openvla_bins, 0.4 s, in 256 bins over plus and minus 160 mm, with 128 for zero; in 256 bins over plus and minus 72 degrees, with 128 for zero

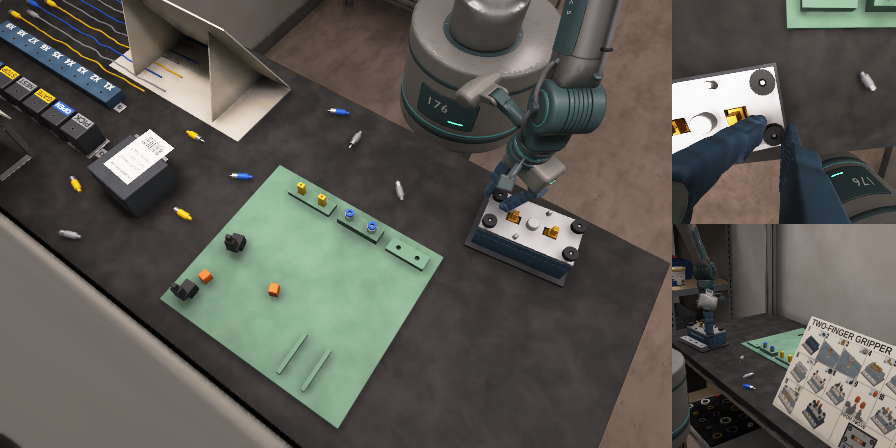R 296 -62 863, -6 39 92, -59 -76 28, 23. Base. Camera 810, -1 -49 -87

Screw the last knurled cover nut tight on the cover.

136 127 129 129 171 205 0 128 128 128
